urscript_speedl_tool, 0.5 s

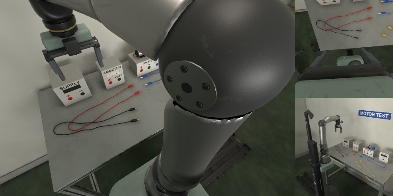R -205 287 351, 0 100 0, 85 0 52, 110. Base. Camera 1524, 0 78 63, 100 0 0

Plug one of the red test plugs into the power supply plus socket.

speedl(in_tool([0.000, 0.000, 0.040, 0.00, 0.00, 0.00]), a=5)
rq_move(0)
set_base([0.000, 0.000, 0.000])
